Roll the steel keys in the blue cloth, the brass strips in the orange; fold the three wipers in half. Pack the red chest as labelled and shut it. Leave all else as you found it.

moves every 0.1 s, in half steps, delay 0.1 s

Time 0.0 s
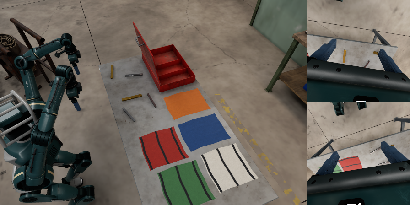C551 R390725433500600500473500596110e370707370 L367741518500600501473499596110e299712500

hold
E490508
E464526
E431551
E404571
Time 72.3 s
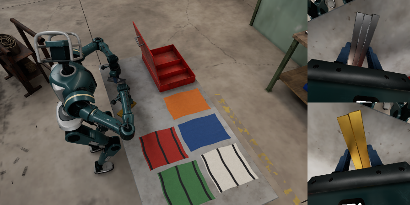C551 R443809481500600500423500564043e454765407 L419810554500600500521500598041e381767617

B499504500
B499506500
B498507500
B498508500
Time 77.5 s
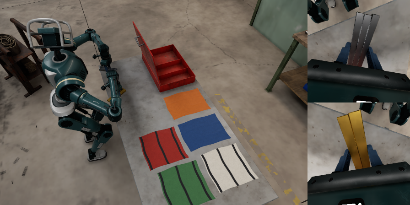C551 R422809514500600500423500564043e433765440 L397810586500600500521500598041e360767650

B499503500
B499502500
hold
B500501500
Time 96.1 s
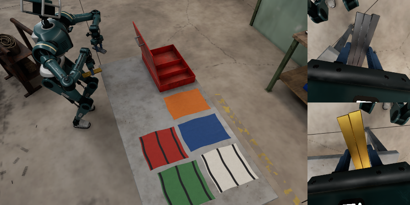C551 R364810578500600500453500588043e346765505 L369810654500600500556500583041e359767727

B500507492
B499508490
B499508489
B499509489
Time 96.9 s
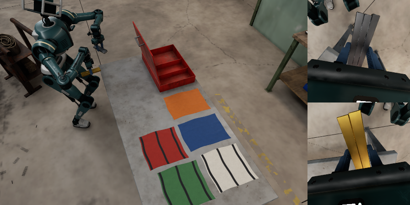C551 R361810581500600500460500592043e338765509 L371810656500600500562500578041e366767730

B499510488
B499509489
B499508490
B500507491
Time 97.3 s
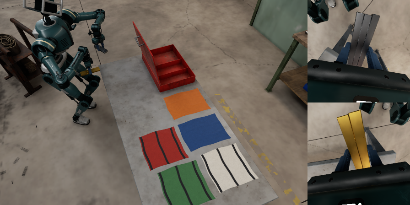C551 R360810582500600500463500593043e334765512 L372810657500600500565500576041e369767731

B500506492
B500504494
B499503496
hold
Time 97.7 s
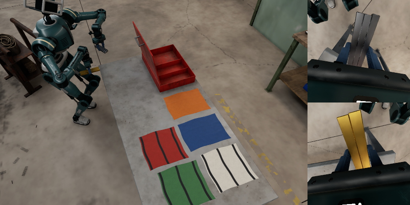C551 R359810583500600500464500593043e332765513 L373810658500600500566500575041e372767731

B500501499
B500501498
B500503496
B500505494
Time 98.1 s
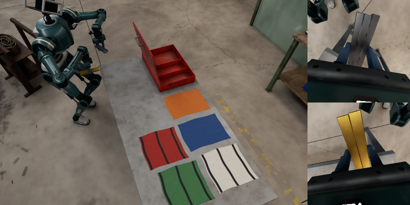C551 R359810583500600500465500594043e331765513 L373810658500600501567500575041e372767732

B499506492
B499507491
B499508490
B499509488
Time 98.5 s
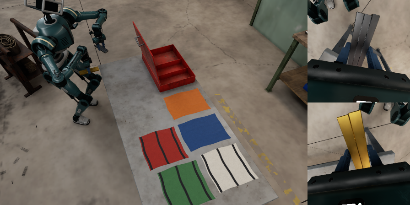C551 R357810584500600500468500595043e328765515 L374810659500600500569500572041e375767732

B499510487
B499510487
B499510487
B499510488
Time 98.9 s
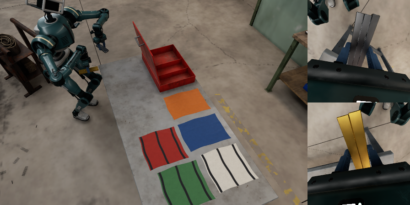C551 R356810586500600500472500596043e323765518 L376810660500600500572500570041e379767733

B500509488
B500509488
B499508489
B499507491
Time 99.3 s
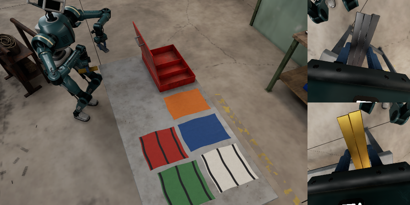C551 R354810587500600500475500597043e320765521 L377810660500600500574500567041e383767734

B499506493
B500505494
B500503496
hold
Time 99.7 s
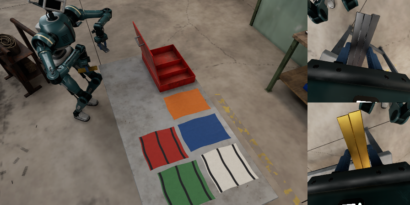C551 R354810588500600500477500597043e318765522 L377810661500600500575500566041e385767734

B500501499
B500502498
B499503496
B499504494
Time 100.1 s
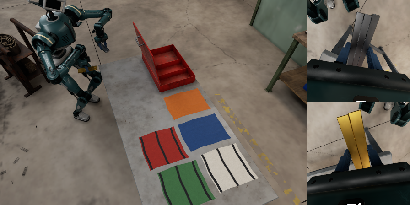C551 R353810588500600500478500597043e317765523 L378810661500600500576500565041e386767734

B499506492
B500507491
B500508490
B499509489
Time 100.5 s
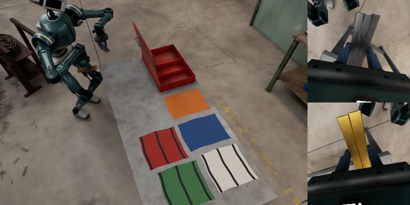C551 R353810589500600500480500598043e315765525 L379810661500600500577500563041e389767734

B499510488
B499510487
B499510487
B499510487
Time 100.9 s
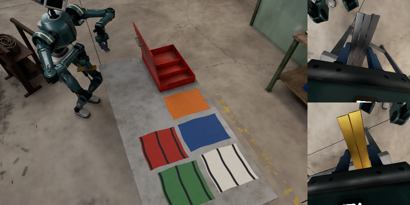C551 R351810591500600500484500599043e311765528 L380810662500600501580500560041e393767735

B499509487
B499509488
B499508490
B499507491
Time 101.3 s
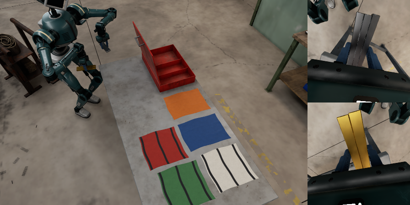C551 R350810593500600500487500599043e307765532 L381810663500600500582500557041e397767735

B500506492
B500505494
B500503496
hold
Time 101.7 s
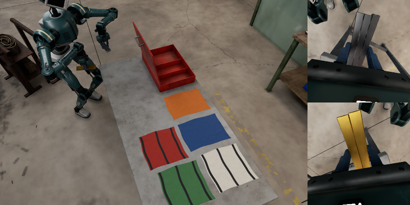C551 R349810594500600500489500599043e305765533 L382810663500600500583500556041e399767735

B500501499
B499502498
B499503496
B500504494
